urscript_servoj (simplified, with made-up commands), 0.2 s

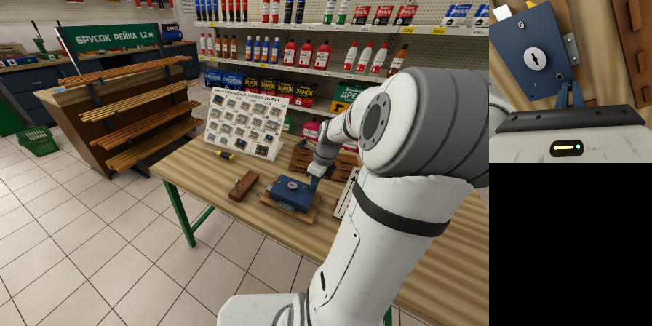R joints 17 9 117 0 54 -62, 462 -123 73, 0 0 -100, 71 -71 0, 7. Torso joints 342. Base. Camera 9 148 563, 77 -2 -64, -3 -100 0
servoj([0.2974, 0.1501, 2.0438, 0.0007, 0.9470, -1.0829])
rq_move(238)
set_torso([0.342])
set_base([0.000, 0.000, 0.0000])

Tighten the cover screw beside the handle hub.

servoj([0.2972, 0.1495, 2.0425, 0.0005, 0.9489, -0.5680])
rq_move(255)
